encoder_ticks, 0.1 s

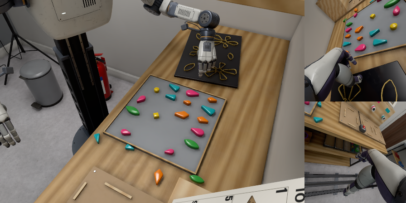R joints 81 125 -146 141 -15 -27 74, 190 -370 85, 0 0 -100, 100 0 0, 96, tips 15 -12 123, 21 106 124, 4 106 125, -13 107 122, -28 104 102. L joints -27 38 26 111 72 -72 -51, 350 406 64, -1 0 -100, -74 67 1, 22, tips 15 -22 124, 15 -73 126, 7 -44 74, -10 -41 66, -21 -39 60. Torso joints 782. Base. Camera 876 -247 724, -56 40 -73, 60 80 -2
2965,3466,382,3653,1883,1737,2895,96,15,-12,123,21,106,124,4,106,125,-13,107,122,-28,104,102,1744,2477,2348,3317,2864,1225,1469,22,15,-22,124,15,-73,126,7,-44,74,-10,-41,66,-21,-39,60,782,0,0,2048

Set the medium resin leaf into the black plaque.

2967,3466,379,3652,1881,1738,2896,96,15,-12,123,21,106,124,4,106,125,-13,107,122,-28,104,102,1851,2479,2234,3308,2819,1217,1507,22,15,-21,124,15,-73,126,7,-44,73,-10,-41,66,-21,-39,60,783,0,0,2048
